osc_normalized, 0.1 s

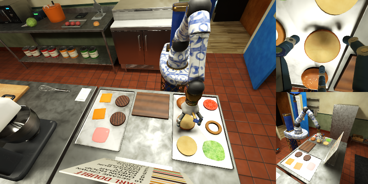R 501 65 50, 10 2 -99, -29 -95 -5, 110, tips 0 -66 148, 54 31 148, -54 31 148. Base. Camera 912 -71 755, -62 -20 -75, -19 98 -10

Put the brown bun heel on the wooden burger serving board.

[-0.004, -0.001, -0.054, -0.007, 0.037, 0.000, -0.77, 0.000, 0.000, 0.000, 0.000, 0.000, 0.000, 0.000, 0.000, 0.000, 0.000, 0.000, 0.000]
